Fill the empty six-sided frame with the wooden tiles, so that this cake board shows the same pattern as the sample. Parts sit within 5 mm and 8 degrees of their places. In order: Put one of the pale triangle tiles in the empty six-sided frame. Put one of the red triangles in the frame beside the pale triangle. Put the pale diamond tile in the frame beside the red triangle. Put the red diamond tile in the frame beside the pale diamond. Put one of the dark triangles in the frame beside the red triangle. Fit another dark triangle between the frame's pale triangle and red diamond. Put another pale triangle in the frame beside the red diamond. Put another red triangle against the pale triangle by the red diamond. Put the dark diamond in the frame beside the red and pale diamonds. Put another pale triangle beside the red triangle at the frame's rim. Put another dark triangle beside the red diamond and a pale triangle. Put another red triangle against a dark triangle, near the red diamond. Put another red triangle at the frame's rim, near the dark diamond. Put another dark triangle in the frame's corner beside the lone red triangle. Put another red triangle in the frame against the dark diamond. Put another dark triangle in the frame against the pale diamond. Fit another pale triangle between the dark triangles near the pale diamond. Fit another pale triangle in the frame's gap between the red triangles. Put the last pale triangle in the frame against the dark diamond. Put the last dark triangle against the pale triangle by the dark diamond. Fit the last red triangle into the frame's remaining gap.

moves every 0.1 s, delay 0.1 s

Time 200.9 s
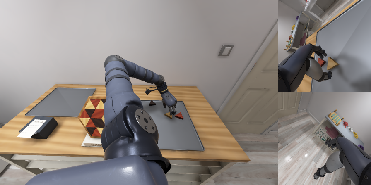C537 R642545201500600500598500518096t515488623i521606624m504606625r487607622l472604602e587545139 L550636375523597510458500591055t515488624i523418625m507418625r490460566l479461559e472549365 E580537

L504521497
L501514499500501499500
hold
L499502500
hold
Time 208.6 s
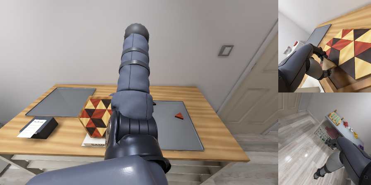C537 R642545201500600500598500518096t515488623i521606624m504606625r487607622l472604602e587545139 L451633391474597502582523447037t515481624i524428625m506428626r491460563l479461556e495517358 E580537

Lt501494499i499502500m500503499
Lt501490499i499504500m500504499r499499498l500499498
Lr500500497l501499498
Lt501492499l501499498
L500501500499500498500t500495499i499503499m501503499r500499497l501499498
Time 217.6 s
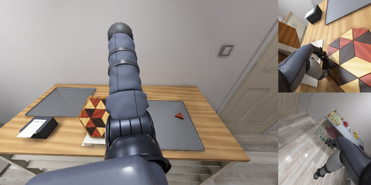C537 R642545201500600500598500518096t515488623i521606624m504606625r487607622l472604602e587545140 L458636385500600500590500543035t515479624i525429626m506429625r490458559l478459553e481518358 E580537

L500505500t500496499r499500500
L499502501t500496500i499503500m500502500r500501502l500501502
L498500501t501497500i499502500m500501500r500501503l500501503
Lr500501503
L499500501499500501500r500501503l501501502
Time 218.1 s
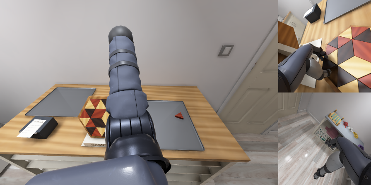C537 R642545201500600500598500518096t515488623i521606624m504606625r487607622l472604602e587545140 L457638385500600500590500543037t515481625i525429626m506429626r490459559l478460554e481519358 E580537

L501501502497500506500t500497500l501501502
L503503502495500511500r500500502
L505504502494500514500r500500502l500500502
L504504502494500513500i499501500
L502503501497500508500
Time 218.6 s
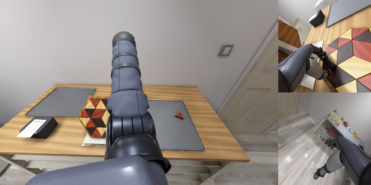C537 R642545201500600500598500518096t515488623i521606624m504606625r487607622l472604602e587545139 L458639386484598493589518542037t515481625i524429626m506429625r490459563l479461557e484528362 E580537

Lt500498499r500500501
hold
hold
Lm501501500
hold
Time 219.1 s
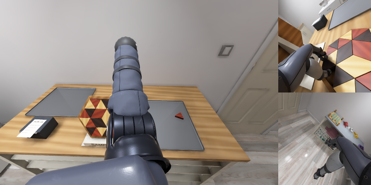C537 R642545201500600500598500518096t515488623i521606624m504606625r487607622l472604602e587545140 L458639386480597491588522542038t515481624i524429626m506429625r490459564l478461558e484529363 E580537

L501500500
L501501500
L501501500499501500500
hold
L500501500500500500500
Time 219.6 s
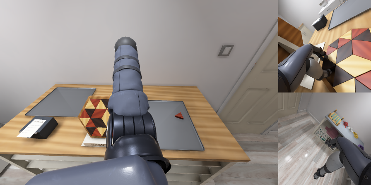C537 R642545201500600500598500518096t515488623i521606624m504606625r487607622l472604602e587545140 L458639386479597491588523541038t515481624i524428626m506428626r490459564l478461558e484529363 E580537

hold
Lt500499500i500501500m500501500
L499500500t500499500i500500501m500501500
Lt500502500i500498500m500498500
L499500500t500503500i500497500m500497500
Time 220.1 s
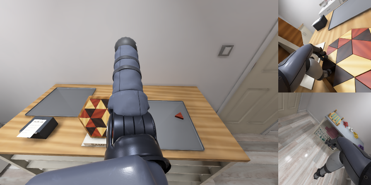C537 R642545201500600500598500518096t515488623i521606624m504606625r487607622l472604602e587545140 L458639386479597491588523541038t515481624i525428626m506428626r490459564l478461558e484529363 E580537

L499495500t500504500i500495499m500495500
L500486499500502499500t500508500i500489499m500491500
L505474499500507499500t500505500i499492499r500500501l500500501
L512463497500513499500
L526461496501520499500i499500500r500500501
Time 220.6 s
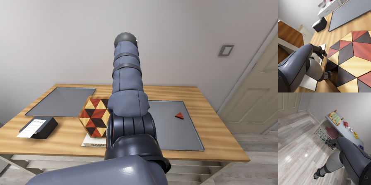C537 R642545201500600500598500518096t515488623i521606624m504606625r487607622l472604602e587545139 L459631386480598492591522535056t514489624i524417625m506419626r490459565l478461558e486519358 E580537

L543468494501526498500r500500501l501500501
L555480493500530497500
L560492493499533497500m500500499
L561498493499534497500e520490493
L560500493499535497500
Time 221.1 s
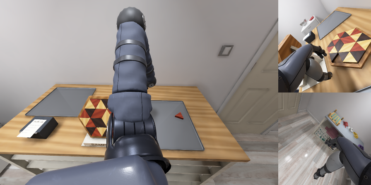C537 R642545201500600500598500518096t515488623i521606624m504606625r487607622l472604602e587545140 L482620384482598502598518490056t514489624i523418625m506418626r490459566l479461559e492507352 E580537

L559500493499536496500
L557500492498536496500e504500500
L556500493498536497500e497505504
L556500494498536497500
L557501495497536497500
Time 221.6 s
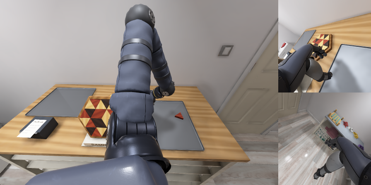C537 R642545201500600500598500518096t515488623i521606624m504606625r487607622l472604602e587545140 L517620380492599508566512426056t514489624i523418625m506418625r490459566l479461559e498506351 E580537

L558500495497536498500e508503502
L559500494497536498500e510503502
L560501494497536498500e511504502
L560506495496534499500e513510505
L559514496497532500500e518517508
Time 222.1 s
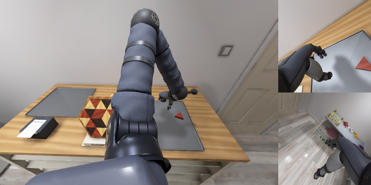C537 R642545201500600500598500518096t515488623i521606624m504606625r487607622l472604602e587545140 L549620376499600505506505400056t514489624i523418625m506418625r490459566l479461559e505510353 E580537

L550524497497529500500e519524511
L537534498497525499500e517530513
L522537499498519499500
L509536500499513500500
L502528501499508499500
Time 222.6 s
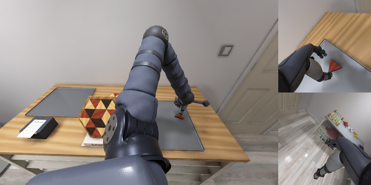C537 R642545201500600500598500518096t515488623i521606624m504606625r487607622l472604602e587545139 L570635374499600500461500408056t515489624i523418625m506418625r490459566l479461559e513524358 E580537

L500519502
L499511502
hold
L499501500500500500500
L500499500
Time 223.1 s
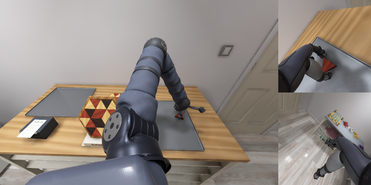C537 R642545201500600500598500518096t515488623i521606624m504606625r487607622l472604602e587545139 L570643374500600500457500410056t515489624i523418625m506418625r490459566l479461559e513529360 E580537

hold
L500500500t500491500i500508500m500508500
L500501500t501497500i500501500m500501500
Lt501493500i500503500m500503500r500500498l500500499
Lt500496500i500505500m500504500r500501500l500501500
Li500505500m500505500
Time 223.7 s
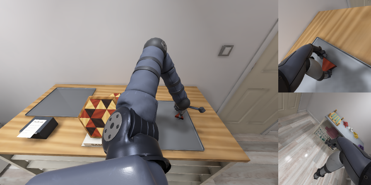C537 R642545201500600500598500518096t515488623i521606624m504606625r487607622l472604602e587545139 L570643374500600500457500410045t515482624i523423626m506422625r490460565l479461559e513529360 E580537

Lt500496500i500505500m500504500r500500501l500500501
Lt500499500i500501500m501500500
Lt500495499i500503499m500501499r500499499l500499499
L500495500t501490498i500504499m500504499r500500497l501500497e502494497
L500487500501499500500t501489498i499505499l501500497
L497475500501497500500t501490498i499505499m500506499r500500497l501499497
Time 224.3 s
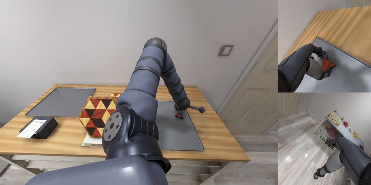C537 R642545201500600500598500518096t515488623i521606624m504606625r487607622l472604602e587545139 L570641374500600500457500410037t515478624i524427625m506425625r490460564l479461558e513527359 E580537

L491463501500493500500i499506499m500506499r500500497l501499497e489468489
L479458503500488500500e484461485
L464460505500484501500r500500497l500500498e475462484
L451471507500481501500t500490498l500500498e470469485
L442484509500480500500e471477488
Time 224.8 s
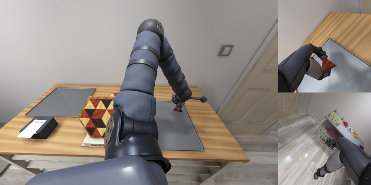C537 R642545201500600500598500518096t515488623i521606624m504606625r487607622l472604602e587545140 L559623376500600500476500403036t515478624i524428625m506427625r490460560l479460554e502509353 E580537

L438494510500478501500r500499497l500499498e474483491
L438498510499477501500e478487492
L437500510500476501500e477491493
L437500510500476501500e471496495
L437501510500476501500r499499499l500499499
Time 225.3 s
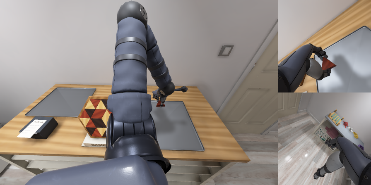C537 R642545201500600500598500518096t515488623i521606624m504606625r487607622l472604602e587545139 L526620381501600500517500401036t515478624i524428625m506427625r490459557l479459552e487503348 E580537

L437500510500475501500e476496493
L437500510500475501500e475497493
L438500510500477501500
L438501509500478501500
L438503509500479501500
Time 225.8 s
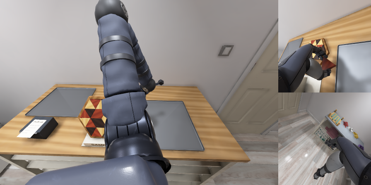C537 R642545201500600500598500518096t515488623i521606624m504606625r487607622l472604602e587545139 L496620385501600500554499416036t515478624i524428625m506427625r490458556l478458551e477501345 E580537

L443508509500481501500
L452516508500484501500
L464523506500487501500
L478527504500490500500
L489524502501494500500
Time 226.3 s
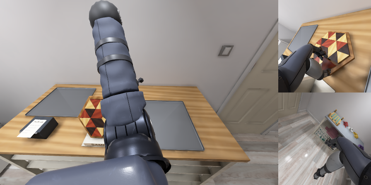C537 R642545201500600500598500518096t515488623i521606624m504606625r487607622l472604602e587545139 L469626390500600499578499437036t515478624i524428625m506427625r490458556l478458551e472505347 E580537

L496518500501496501500
L499510500
L500504499
hold
hold
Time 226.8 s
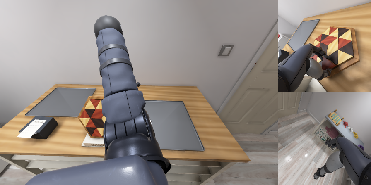C537 R642545201500600500598500518096t515488623i521606624m504606625r487607622l472604602e587545139 L466635390500600500582500443036t515478624i524428625m506427625r490458556l478458551e472512352 E580537

hold
L501500500500499500500
L502500499
L501504499
L500508499
L500508500
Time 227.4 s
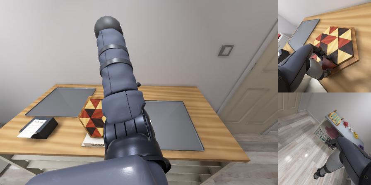C537 R642545201500600500598500518096t515488623i521606624m504606625r487607622l472604602e587545139 L466636390500600500583500444036t515478624i524428625m506427625r490458556l478458551e472514353 E580537

L500505501
L499502501
L498500501
L497500501
hold
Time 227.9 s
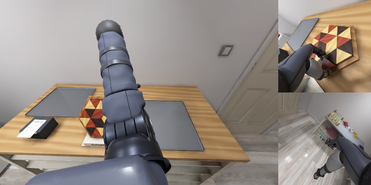C537 R642545201500600500598500518096t515488623i521606624m504606625r487607622l472604602e587545139 L466638390500600500583500444036t515478624i524428625m506427625r490458556l478458551e472515354 E580537

L500501500502500504500
L502502499505500507500
L503503498506500509500t502491498r500499499
L504503498506500508500
L502502499504500505500
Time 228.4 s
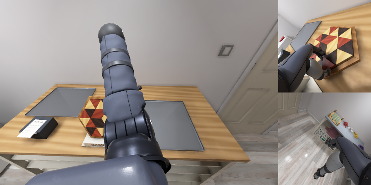C537 R642545201500600500598500518096t515488623i521606624m504606625r487607622l472604602e587545139 L466639390491599506582511444036t515478624i524428625m506427625r490458556l478458551e473518356 E580537

hold
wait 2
Lt500490498i498506499
hold
L499500499
hold
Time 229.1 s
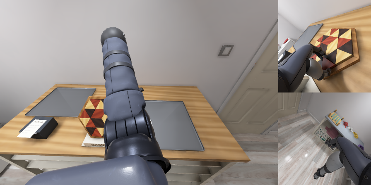C537 R642545201500600500598500518096t515488623i521606624m504606625r487607622l472604602e587545139 L466639390487599509582516444036t516478624i523428625m505427625r490457556l478458551e474520357 E580537

hold
hold
Lt500495499i500503499m501503499
L499500500t501500500i500501500m500501500
Lt500501500i500498500m500498500
L499498501t500502500i499497500m500497500
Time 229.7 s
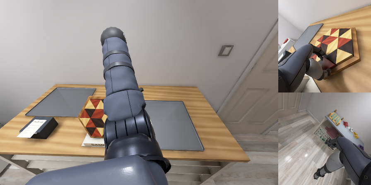C537 R642545201500600500598500518096t515488623i521606624m504606625r487607622l472604602e587545139 L466639390487599509582516444037t516479624i524428625m506427625r490457556l478458551e474520357 E580537

L500490500500499500500t500503500i499496500m500495500
L500480500499497499500t500509500i500492500m500492500r500501502l500501501
L500466500498493497500t499517500i500483500m500483500r500502506l501503503
L501454501497488495500t499519500i500481500m501482500r500501504l500501504
L502449500497485493500r500502504l500501503
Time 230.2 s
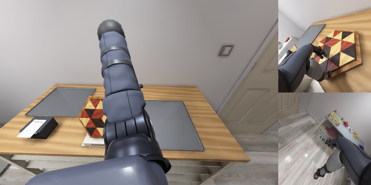C537 R642545201500600500598500518096t515488623i521606624m504606625r487607622l472604602e587545139 L465631390488599507585514449056t516488624i523417625m505417625r490459558l478459552e473513352 E580537

L505451500496485492500t500507500i500494500r500501505l500499504
L510463499497488494500l501501505
L515478499498491496500r500499503l501501504
L514494499498494497500r500500502
L510504500499497498500r500500501
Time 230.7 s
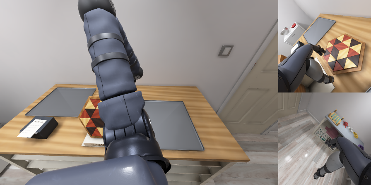C537 R642545201500600500598500518096t515488623i521606624m504606625r487607622l472604602e587545140 L470609390498600501595502470084t515502624i523404625m506404625r490460565l479461559e470498340 E580537

L505505500r500500501
L501502500500499500500
hold
hold
hold
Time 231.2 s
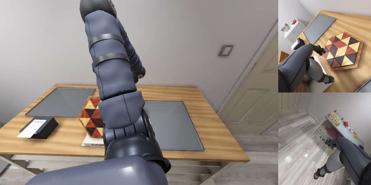C537 R642545201500600500598500518096t515488623i521606624m504606625r487607622l472604602e587545139 L473611389500600500596500473084t515502624i523404625m506404625r490460566l479461559e470500341 E580537

hold
hold
hold
hold
hold
